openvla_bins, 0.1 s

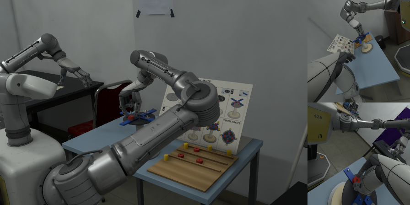R -90 48 1223, 6 95 30, -96 -4 29, 8, tips 16 34 134, 17 68 135, 7 47 73, -11 43 65. L -393 -71 1482, 5 95 31, -92 -7 37, 104, tips 6 35 118, 25 -136 118, 7 -137 118, -12 -138 114. Base. Camera 611, -5 -95 -31

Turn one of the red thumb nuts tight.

128 128 128 130 167 141 0 128 128 128 128 128 128 128 128 127 128 128 127 128 128 128 128 128 128 255 128 128 128 128 128 128 128 128 128 128 128 128 128 128 128
